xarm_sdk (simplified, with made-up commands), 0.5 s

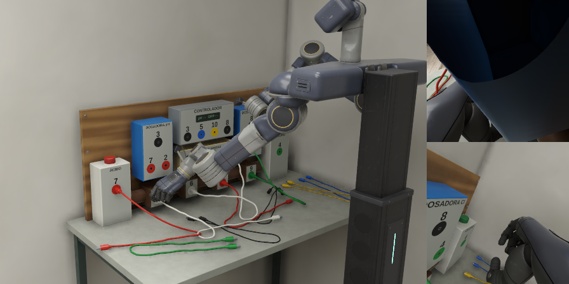R 498 -147 297, 33 -44 -84, 14 -85 50, 13, tips 17 27 106, 17 67 107, 6 43 74, -10 40 66, -21 39 59. L 610 322 48, 36 9 -93, 10 -99 -6, 6, tips 12 -34 104, 18 -64 108, 7 -45 63, -10 -43 56, -22 -42 50. Base. Camera -935 1290 769, 76 -60 -26, -62 -79 1
right.set_servo_cartesian([498.1, -146.5, 297.4, 148.9, -12.6, 16.6])
right.set_gripper_position(112)
right.move_thumb(17.3, 27.5, 106.5)
right.move_index(17.3, 66.9, 107.4)
right.move_middle(5.9, 43.4, 74.4)
right.move_ring(-9.9, 40.3, 66.5)
right.move_little(-21.4, 39.2, 59.3)
left.set_servo_cartesian([609.7, 321.7, 48.0, -176.3, -21.6, 4.1])
left.set_gripper_position(51)
left.move_thumb(11.9, -33.8, 104.2)
left.move_index(17.8, -64.0, 108.0)
left.move_middle(6.5, -45.0, 62.7)
left.move_ring(-10.0, -43.1, 55.7)
left.move_little(-22.2, -42.0, 50.5)
base.move(0.0, 0.0, 0.0)

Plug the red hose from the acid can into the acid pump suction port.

right.set_servo_cartesian([496.0, -146.3, 298.4, 148.9, -12.7, 16.6])
right.set_gripper_position(117)
right.move_thumb(17.3, 27.4, 106.5)
right.move_index(17.3, 66.6, 107.3)
right.move_middle(5.9, 43.6, 75.3)
right.move_ring(-10.0, 40.2, 65.8)
right.move_little(-21.1, 39.2, 59.4)
left.set_servo_cartesian([534.9, 322.3, 104.7, -176.3, -21.5, 4.1])
left.set_gripper_position(114)
left.move_thumb(15.9, -27.8, 106.2)
left.move_index(17.2, -66.3, 107.8)
left.move_middle(6.6, -43.9, 72.7)
left.move_ring(-9.9, -41.5, 63.2)
left.move_little(-21.9, -40.3, 56.0)
base.move(-0.5, -0.1, 0.1)
